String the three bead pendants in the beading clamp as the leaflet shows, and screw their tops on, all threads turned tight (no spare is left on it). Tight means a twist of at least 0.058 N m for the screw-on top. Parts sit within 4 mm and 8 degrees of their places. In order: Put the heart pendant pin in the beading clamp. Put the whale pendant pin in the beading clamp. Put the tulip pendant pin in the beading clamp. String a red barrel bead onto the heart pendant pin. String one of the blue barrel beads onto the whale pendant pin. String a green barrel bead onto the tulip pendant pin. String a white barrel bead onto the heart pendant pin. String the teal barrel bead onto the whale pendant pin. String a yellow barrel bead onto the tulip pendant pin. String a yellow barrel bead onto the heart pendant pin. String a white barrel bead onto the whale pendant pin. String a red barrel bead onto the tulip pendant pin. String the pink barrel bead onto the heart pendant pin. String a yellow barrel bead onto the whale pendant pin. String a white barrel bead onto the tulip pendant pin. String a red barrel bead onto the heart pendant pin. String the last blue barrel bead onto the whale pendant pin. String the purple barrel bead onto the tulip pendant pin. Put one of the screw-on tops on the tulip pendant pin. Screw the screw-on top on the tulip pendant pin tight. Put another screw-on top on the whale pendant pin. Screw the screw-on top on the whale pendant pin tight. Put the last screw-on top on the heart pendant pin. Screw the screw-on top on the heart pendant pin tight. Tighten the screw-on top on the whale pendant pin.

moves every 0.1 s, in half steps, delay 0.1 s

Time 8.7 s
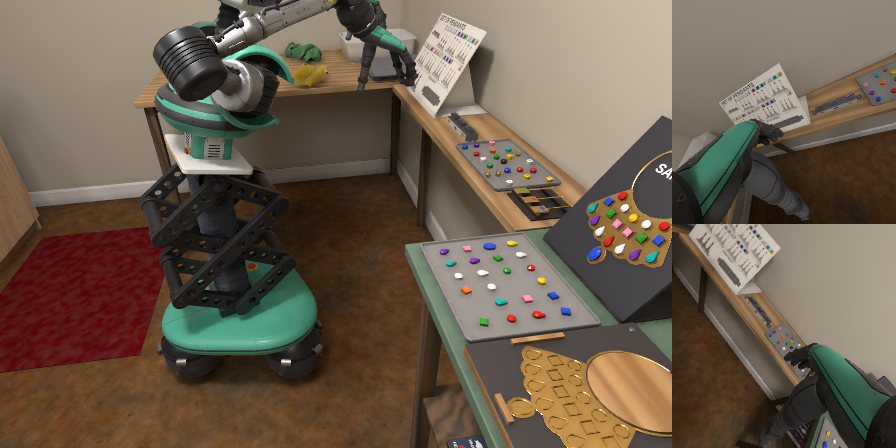C533 R525571503501600500589499546096t515488623i521606624m504606625r487607622l472604602e437543443 L520559593500600499412500453096t515512623i521394624m504394625r487393622l472396602e446533646

hold
R499492498e511512488 L499490498e515518502
R496476498e527518474 L496474495502500499500e534540500
R499464498502500499500e532508470 L496464495e542546493
R499466498e530492477 L499466498e538546483
R500478500498500501500e524490485 L501480502e537552478
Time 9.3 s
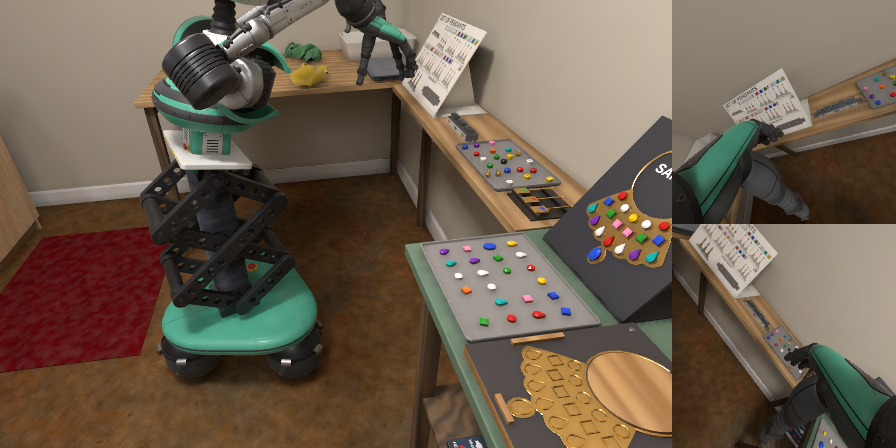C533 R524565503501600501589498546096t515488623i521606624m504606625r487607622l472604602e443545437 L520552593501600500412501453096t515512623i521394624m504394625r487393622l472396602e454542644

R503496503e519498494 L505500503498500501500e528552481
Le516530488
hold
L497498500
hold
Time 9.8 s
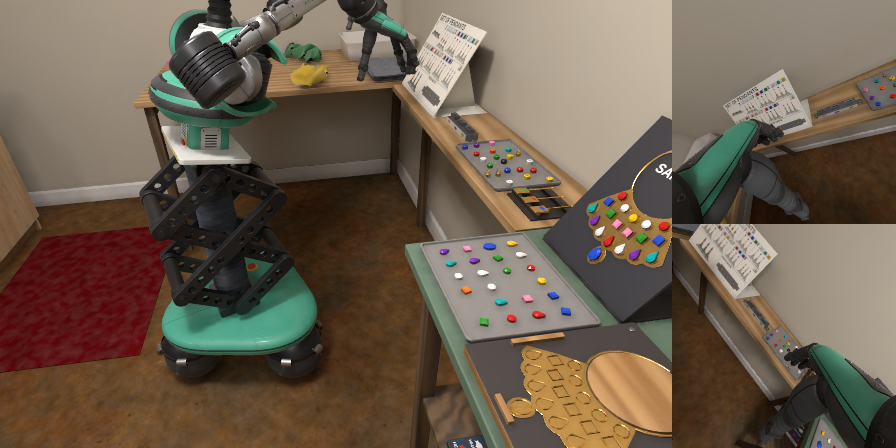C533 R525565503500600500589500546096t515488623i521606624m504606625r487607622l472604602e445544436 L521553593500600499412500453096t515512623i521394624m504394625r487393622l472396602e457549642

B500500499
B502498495
B504495487
B507493479
B510490471
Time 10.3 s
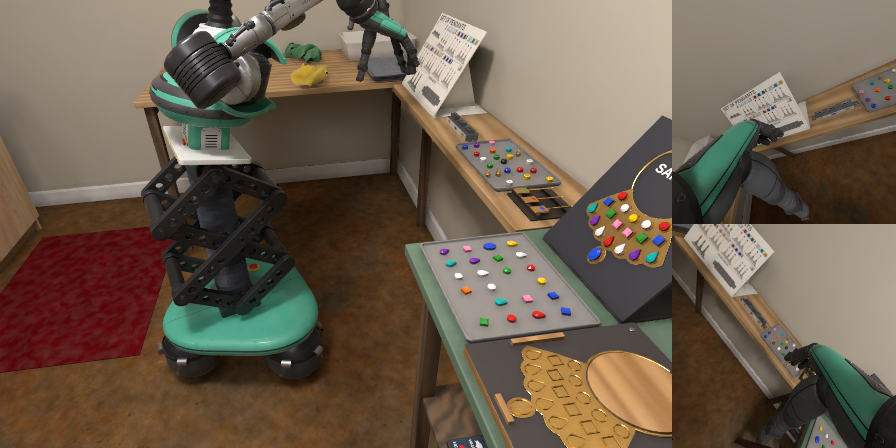C533 R525564498501600500590499543096t515488623i521606624m504606625r487607622l472604602e443544434 L524552588501600499410500456096t515512623i521394624m504394625r487393622l472396602e463549639

B513487463
B515485455
B517482448
B519480442
B520478437
